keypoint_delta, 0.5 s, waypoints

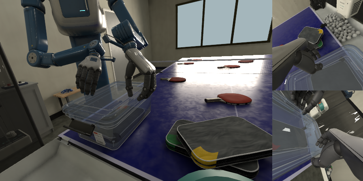R -259 209 650, -28 92 -28, 26 -21 -94, 62, tips 22 25 177, 30 108 178, 6 108 178, -18 109 173, -39 112 155. L -23 208 531, -28 96 -3, -84 -23 49, 27, tips 21 -42 176, 29 -91 178, 5 -91 178, -18 -91 173, -39 -94 155. Camera 391, -4 34 94, 99 10 0

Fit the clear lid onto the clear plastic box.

R503516500507499484497504514t509514498m500500500r500500500l500500500 L496521503512502492484495508t500500500i500505499m500509497r500501500l500500500
